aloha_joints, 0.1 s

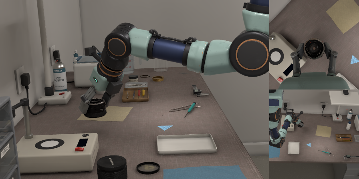R joints 19 2 99 -17 -69 -151, 431 -217 105, 41 -43 -81, -72 -69 0, 62. Torso joints 461. Base. Camera 280 870 421, 3 -97 -25, -100 -2 -5
[0.336, 0.040, 1.725, -0.292, -1.203, -2.642, 0.65, 0.461, 0.000, 0.000, 0.000]

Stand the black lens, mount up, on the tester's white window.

[0.273, 0.019, 1.750, -0.234, -1.179, -2.749, 0.59, 0.461, 0.000, 0.000, 0.000]
